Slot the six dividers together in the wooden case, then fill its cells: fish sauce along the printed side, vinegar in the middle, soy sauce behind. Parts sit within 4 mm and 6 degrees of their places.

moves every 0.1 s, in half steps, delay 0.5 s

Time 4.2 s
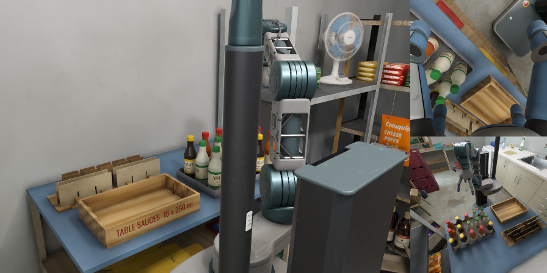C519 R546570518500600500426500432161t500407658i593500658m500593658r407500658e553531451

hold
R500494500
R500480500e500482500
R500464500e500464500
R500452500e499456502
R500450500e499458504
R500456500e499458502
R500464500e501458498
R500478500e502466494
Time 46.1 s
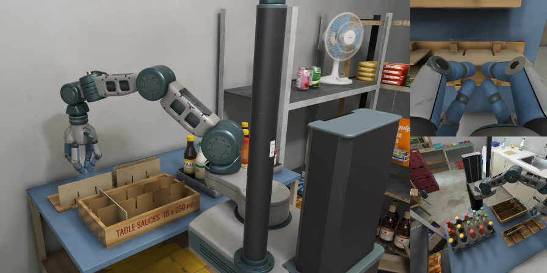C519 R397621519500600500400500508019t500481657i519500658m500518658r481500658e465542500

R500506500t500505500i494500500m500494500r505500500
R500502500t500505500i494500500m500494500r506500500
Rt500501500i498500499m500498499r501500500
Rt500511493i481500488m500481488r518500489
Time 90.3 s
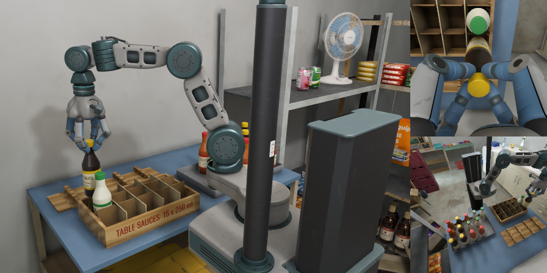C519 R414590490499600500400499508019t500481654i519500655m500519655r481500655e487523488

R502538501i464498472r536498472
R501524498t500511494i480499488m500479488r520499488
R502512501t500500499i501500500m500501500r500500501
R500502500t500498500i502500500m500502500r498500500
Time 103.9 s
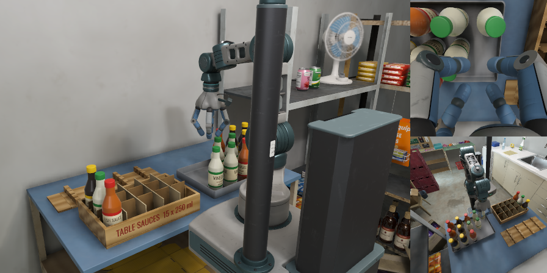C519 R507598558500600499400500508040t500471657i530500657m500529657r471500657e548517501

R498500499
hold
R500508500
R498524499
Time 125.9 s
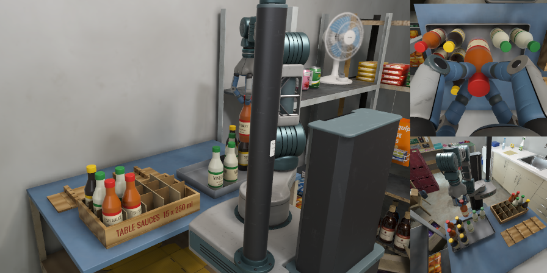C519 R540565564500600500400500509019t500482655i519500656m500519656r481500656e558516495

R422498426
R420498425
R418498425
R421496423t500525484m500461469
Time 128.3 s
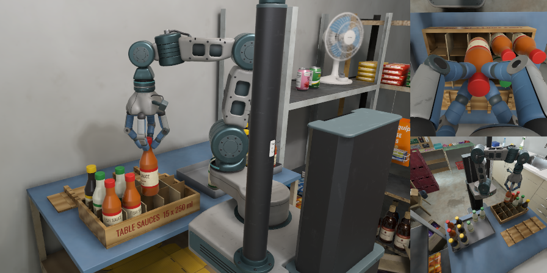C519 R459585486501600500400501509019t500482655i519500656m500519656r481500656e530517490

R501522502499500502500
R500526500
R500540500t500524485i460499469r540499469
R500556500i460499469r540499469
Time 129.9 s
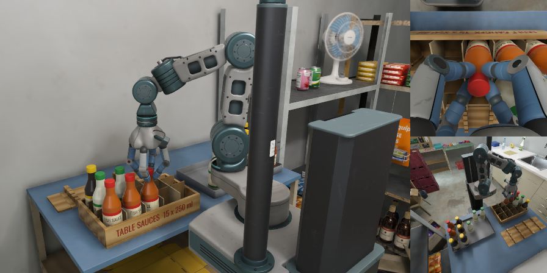C519 R459610486499600500400499508021t500480656i520500656m500520656r480500656e526516490

R500468500
R500440500
R503422505
R511430520
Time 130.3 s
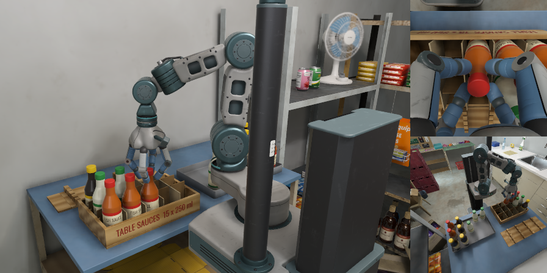C519 R459610486499600500400499508036t500472656i527500657m500527656r473500657e526517490

R523450539
R537476563
R550496584
R558506596
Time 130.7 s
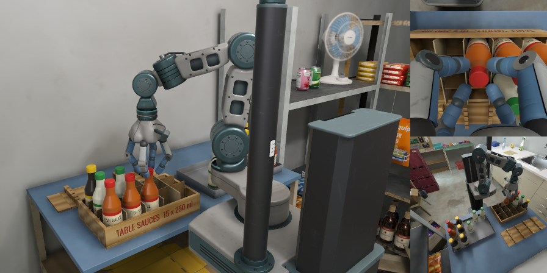C519 R459603486499600500400499508040t500470657i529500657m500529657r471500657e529517490

R557506598
R558506596
R558506596502500499500
R558506596
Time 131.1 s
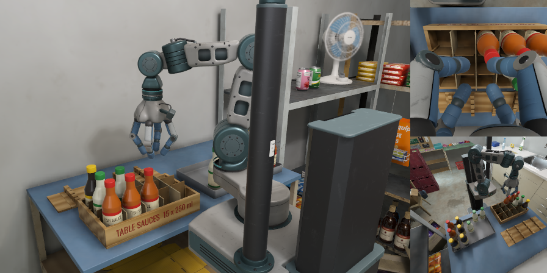C519 R463592494498600500400499508040t500470657i529500657m500529657r471500657e536518491

R558506596
R557504598
R557504598
R555506597
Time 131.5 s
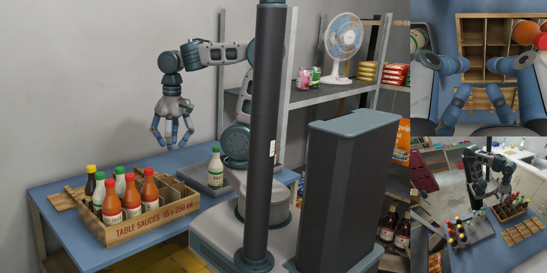C519 R476593515499600499400499508040t500470657i529500657m500529657r471500657e543518490

R555506597
R557506598
R558506596502500499500
R556506595
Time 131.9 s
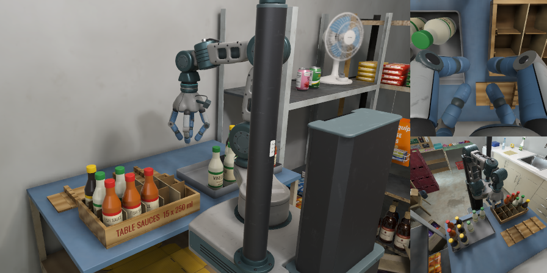C519 R487594533499600499400499508040t500470657i529500657m500529657r471500657e545517492

R555506597
R557506598
R557506598
R555506597
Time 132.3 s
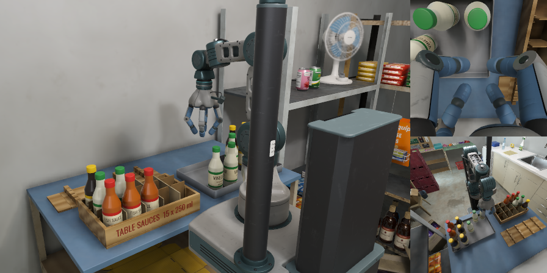C519 R501595556499600499400499508040t500470657i529500657m500529657r471500657e543516499

R553506597
R552506594
R548506585
R533506562
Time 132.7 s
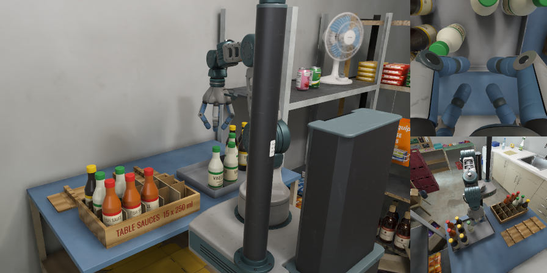C519 R513597577499600499400499508040t500470657i529500657m500529657r471500657e542519512

R519504538
R506500518
hold
R498500501
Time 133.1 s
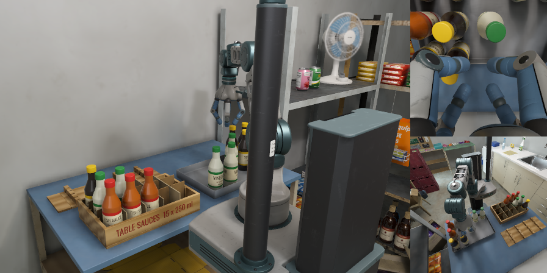C519 R526598597499600499400499508040t500470657i529500657m500529657r471500657e542525528

hold
hold
hold
R500516500
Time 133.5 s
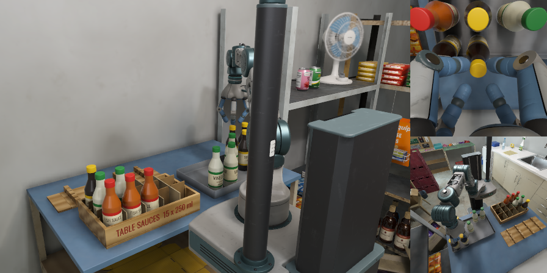C519 R531599607499600500400499508040t500470657i529500657m500529657r471500657e543530536

R500534500
R500548500e505508505
R498552499t500505500i494500500m500494500r505500500e504510507
R500538500t500511500i489500500m500489500r511500500e503506505
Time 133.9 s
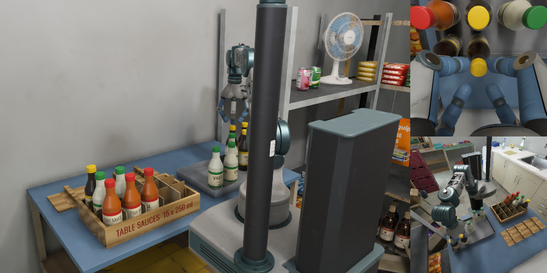C519 R531599607500600500400500508040t500470657i529500657m500529657r471500657e543530536

R500518500t500511500e501502502
R500504500t500507497i488500495m500488495r512500495
Rt500515490i474500484m500474484r526500484
Rt500524483i462500471m500462471r538500472
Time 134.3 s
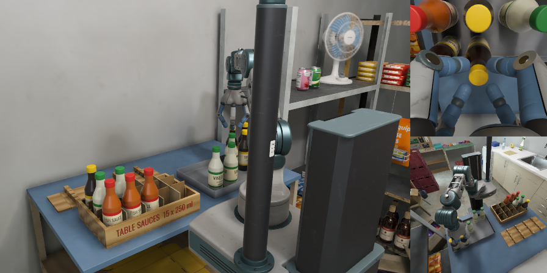C519 R531606607500600500400500508040t500470657i529500657m500529657r471500657e543531536

Rt500525484i461500471m500462471r538500472
Rt500525485i461500470m500461470r539500471
R500494500r539500470
R500484500
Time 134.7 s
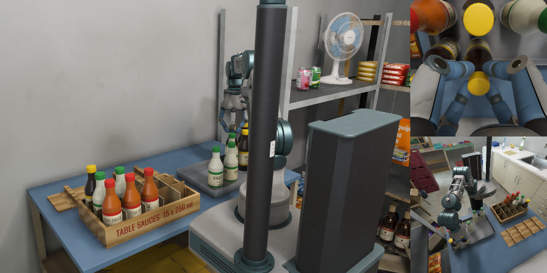C519 R531610607500600500400500508022t500479657i520500657m500520657r480500657e544532537

R499466498
R497438497
R494412492
R480400480
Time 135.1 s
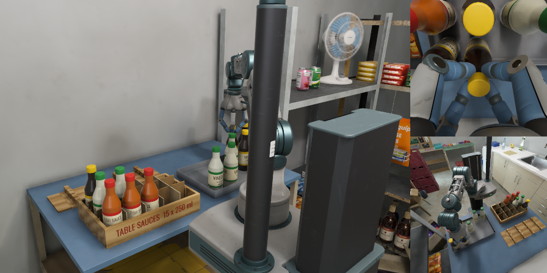C519 R531611607500600500400500508019t500481655i519500656m500519656r481500656e544532537

R466404464
R450422448
R438440436e486476457
R430456428e482474450
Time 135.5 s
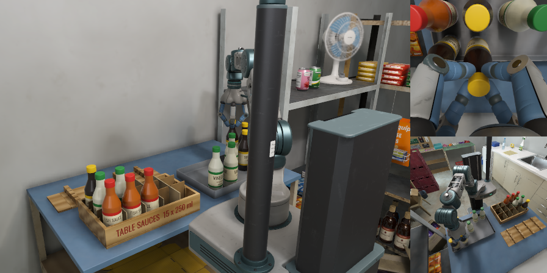C519 R530601607499600500400499508019t500481655i519500656m500519656r481500656e544531536

R427472423e476472442
R420490417498500499500e476476440
R420496417e481482445
R424500420i460500469m500461469e484486452
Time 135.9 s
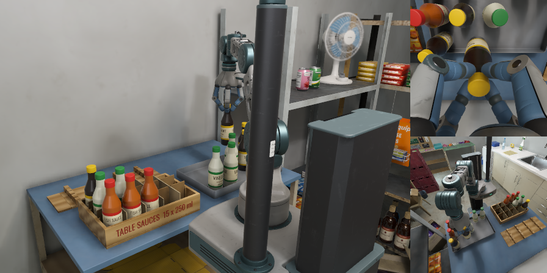C519 R522583598500600501400499508019t500481655i519500656m500519656r481500656e541526529

R422502420e484488459
R422504420e485492463
R424504420e483494469
R424504420
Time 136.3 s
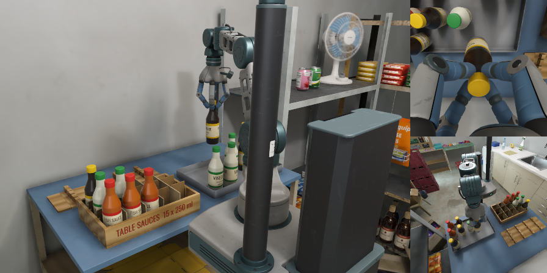C519 R506578582500600500400500508019t500481655i519500656m500519656r481500656e537521518

R421504421
R421504421
R422506420
R424506420
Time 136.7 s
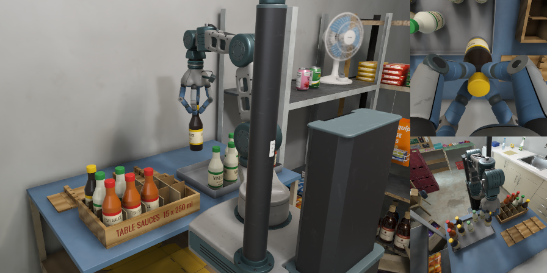C519 R489579565500600501400500509019t500481655i518500656m500519656r481500656e534518508

R423504422
R423504422
R422506420
R422506420
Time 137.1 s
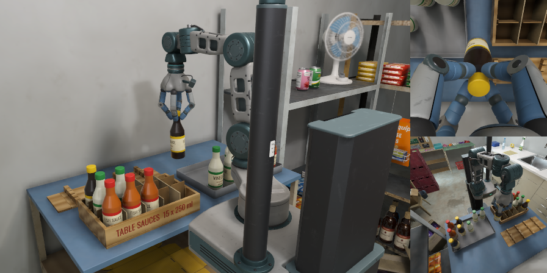C519 R473581548500600501400500509019t500481655i518500656m500519656r481500656e529517502

R423506422
R423506422
R423506422
R429506425
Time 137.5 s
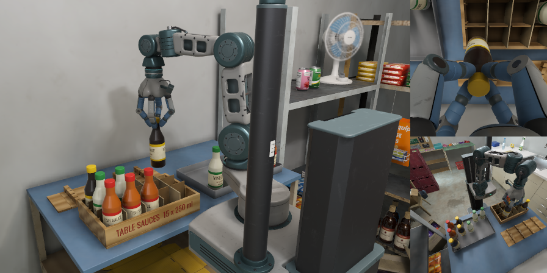C519 R456583531500600500400500508019t500481655i518500656m500519656r481500656e522517498

R435504433
R453502450
R471502470
R489500487
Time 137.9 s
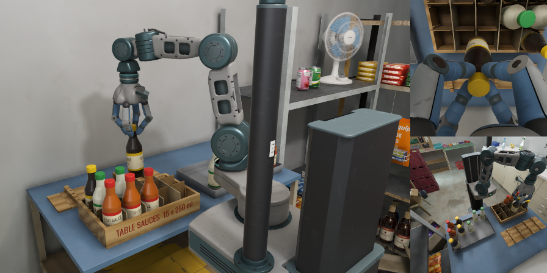C519 R439584514500600500400500509019t500481655i518500656m500519656r481500656e510518495

R497496497
Rt500524486
hold
hold
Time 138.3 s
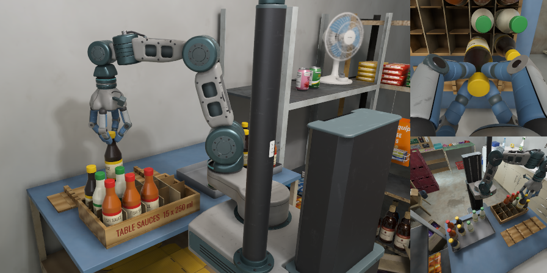C519 R427586501501600500400501508019t500481655i518500656m500519656r481500656e499519491

hold
R502508501499500502500
R502518501499500504500
R502522501
R502526501
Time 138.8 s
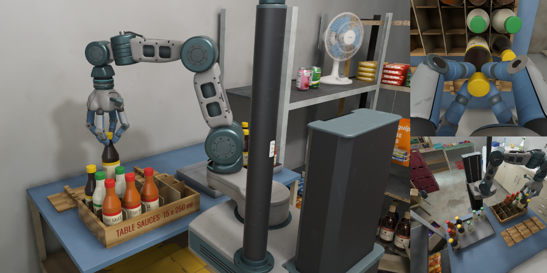C519 R426586500500600500400500508019t500481655i518500656m500519656r481500656e497519490

R501542498
R500556500
R502564501
R502564501
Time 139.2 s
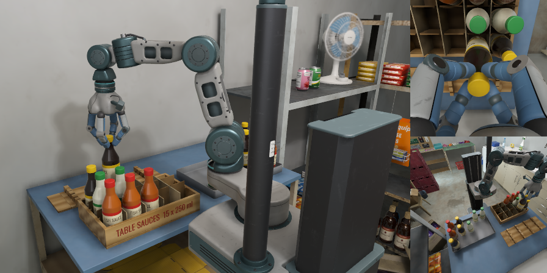C519 R426589500498600500400498509019t500481655i518500656m500519656r481500656e498519491

R500548500
R500532500t500518490i468499478m500468478r531499479
R501516498t500506497i488500494m500488494r512500494
R502506499t500499500i501500500m500501500r499500500
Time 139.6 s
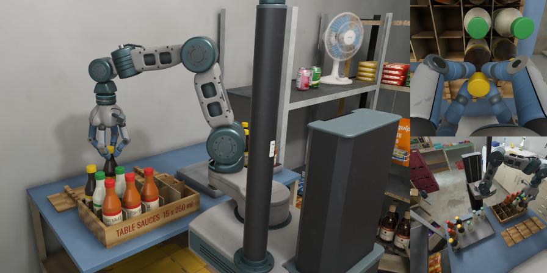C519 R426600500499600500400499508019t500481655i518500656m500519656r481500656e497520491

Rt500497500i503500500m500503500r497500500
Rt500495500i505500500m500505500r495500500
R500502500t500493501i508500500m500508500r493500500
Rt500493502i508500501m500507501r492500501
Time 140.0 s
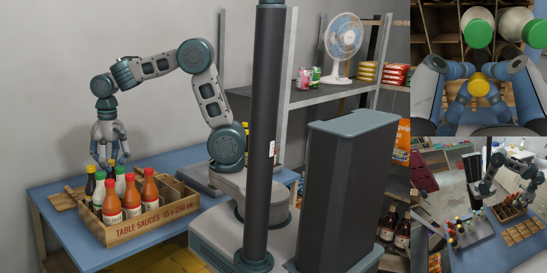C519 R426610500498600500400499508019t500481655i519500656m500519656r481500656e495521492

R500498500t500496502i505500501m500505501r495500501
R500484500t500498501
R500468500r499500501
R502440501e517496505
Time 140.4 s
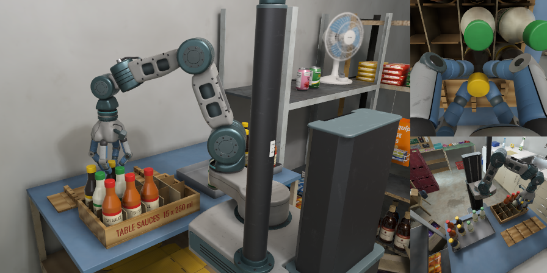C519 R426610500498600500400498508028t500476655i523500656m500523656r477500656e495521492

R505420503
R521428516
R536452528
R558478548
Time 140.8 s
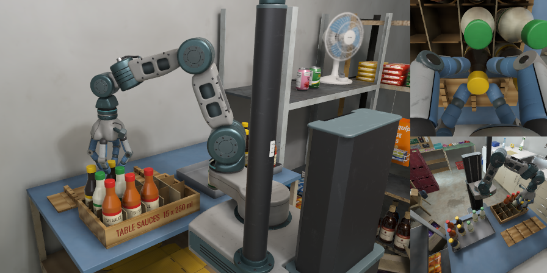C519 R426608500498600500400498508039t500471657i529500657m500529657r471500657e495521492

R579496562
R589504569
R589506569501500498500
R589506569
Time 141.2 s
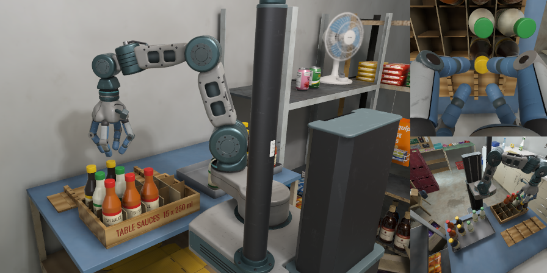C519 R429594502498600500400498508040t500471657i529500657m500529657r470500658e500519492

R589506569
R589506571501500498500
R589506571
R589506569
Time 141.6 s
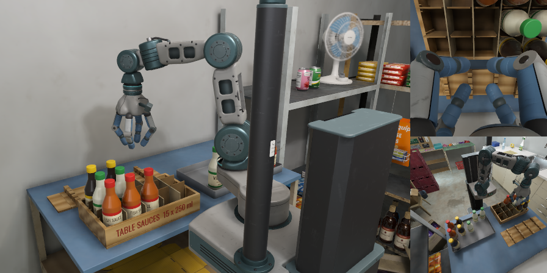C519 R445593515498600500400498508040t500471657i529500657m500529657r470500658e514517495

R591504569501500498500
R591506569
R589506569
R589506569
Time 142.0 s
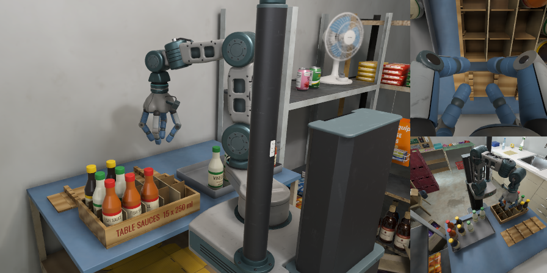C519 R465594530498600500400499508040t500471657i529500657m500529657r470500658e527516497

R589506571
R589506571
R587506568
R589506569
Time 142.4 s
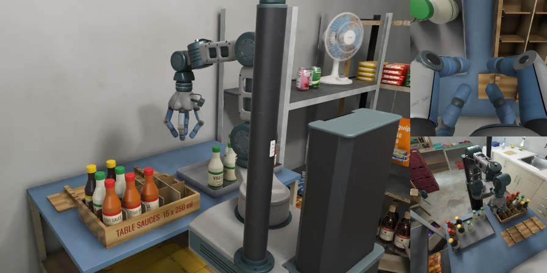C519 R484596545499600500400499508040t500471657i529500657m500529657r470500658e537516498

R589506569
R584506565
R575506559
R557504544
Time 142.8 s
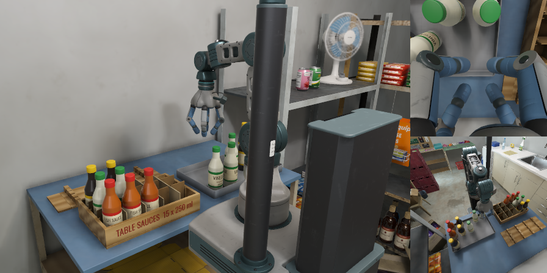C519 R503597560499600499400499508040t500471657i529500657m500529657r470500658e543517501

R536502528
R515500512
hold
R500500500501500498500
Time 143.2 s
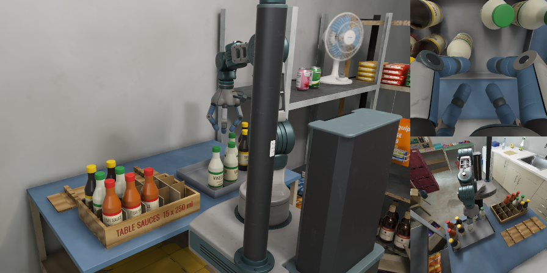C519 R522598574499600499400499508040t500471657i529500657m500529657r470500658e547518508

hold
hold
R498516499e505502503
R499534498e505504505
